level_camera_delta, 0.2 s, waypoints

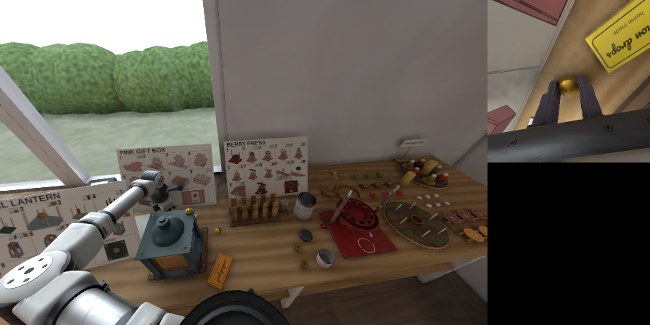R -347 661 437, -1 100 0, 76 1 -65, 25. Base. Head -7 39. Camera 676, 0 63 78, 100 0 0

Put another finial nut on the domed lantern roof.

R500500500500500500476 B500500500 E499500
